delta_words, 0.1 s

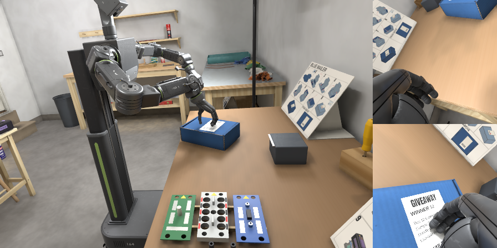R 53 411 1011, -17 99 1, 98 17 -7, 39, tips 12 13 105, 17 64 105, 3 66 105, -10 66 102, -23 68 92. L 19 362 1490, -5 100 5, -70 -7 71, 60, tips 12 -3 105, 18 -75 105, 3 -76 105, -10 -75 103, -23 -78 91. Base. Camera 1360, -4 38 93, 100 10 0

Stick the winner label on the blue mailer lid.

R down 4 away 1 tipaway 0 open 1t500500500i500502500m500500500r500500500l500501500 L right 0 close 1t500499500i500500500m500501500r500500500l500500500 B500500500
